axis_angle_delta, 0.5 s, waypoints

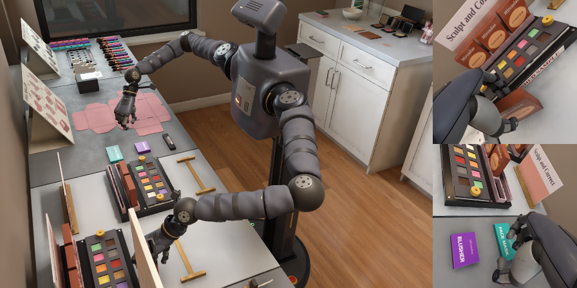R 470 -381 110, 0 0 -100, 65 76 0, 21, tips 17 22 107, 17 72 108, 6 44 74, -10 40 66, -21 39 60. L 581 345 89, 0 0 -100, -98 20 0, 43, tips 15 -18 125, 24 -76 125, 6 -76 126, -10 -40 66, -21 -39 59. Base. Camera 728 1103 1019, -34 -75 -56, -91 41 1

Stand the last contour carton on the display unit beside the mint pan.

right position: 0.0 0.0 0.0; rotation: -0.62 0.34 0.71 0.4; gripper: 2.1; thumb: 0.0 0.0 0.0; index: 0.0 0.1 0.0; middle: 0.0 0.0 0.0; ring: 0.0 0.0 0.0; little: 0.0 0.0 0.0
left position: 0.0 0.0 0.0; rotation: 0.08 -0.48 0.87 0.4; gripper: 1.8; thumb: 0.0 -1.3 0.0; index: 0.0 1.2 0.0; middle: 0.0 1.4 0.0; ring: 0.0 0.0 0.0; little: -0.1 0.0 -0.1
base: 0.0 0.0 0.0
